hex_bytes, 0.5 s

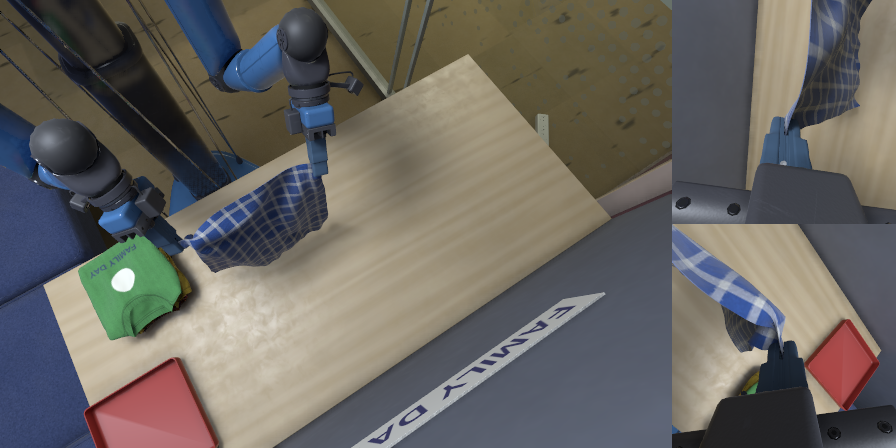R -288 639 154, 38 82 -43, 0 -46 -89, 2. L -34 635 302, 8 78 -63, -35 61 71, 2. Base. Camera 993, 0 96 29, 100 0 0

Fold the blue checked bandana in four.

7FB7FA7FD7F8806810FFF800800800800800800FFF800800800
